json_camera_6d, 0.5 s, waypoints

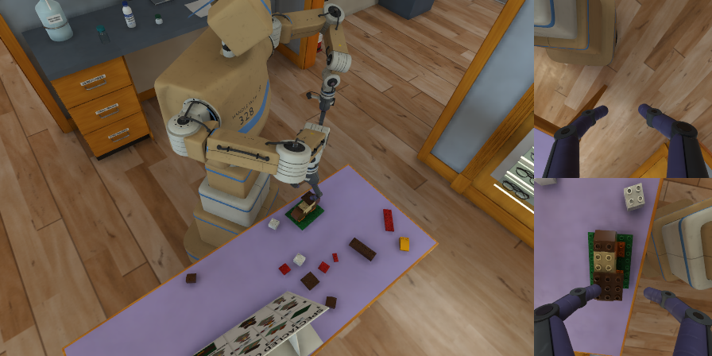R 142 54 1266, -2 60 80, -70 -58 42, 57, tips 0 -38 137, 0 36 136. L 249 -259 1512, -2 60 80, 27 -77 58, 43, tips 0 31 146, 0 -29 147. Base. Camera 1861, 2 -60 -80
{"right": {"position": [0.142, 0.054, 1.266], "rotation": [-0.717, 0.550, -0.428, -0.696, -0.581, 0.421], "gripper": 0.057, "thumb": [0.000, -0.038, 0.137], "index": [0.000, 0.036, 0.136]}, "left": {"position": [0.249, -0.259, 1.512], "rotation": [-0.963, -0.227, 0.148, 0.270, -0.767, 0.583], "gripper": 0.043, "thumb": [0.000, 0.031, 0.146], "index": [0.000, -0.029, 0.147]}, "base": [0.000, 0.000, 0.000]}

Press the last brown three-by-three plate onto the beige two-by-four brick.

{"right": {"position": [0.147, 0.158, 1.197], "rotation": [-0.724, 0.545, -0.423, -0.690, -0.587, 0.423], "gripper": 0.048, "thumb": [0.000, -0.032, 0.135], "index": [0.000, 0.029, 0.134]}, "left": {"position": [0.249, -0.259, 1.512], "rotation": [-0.963, -0.227, 0.148, 0.270, -0.767, 0.581], "gripper": 0.044, "thumb": [0.000, 0.031, 0.146], "index": [0.000, -0.030, 0.147]}, "base": [0.000, 0.000, -0.001]}
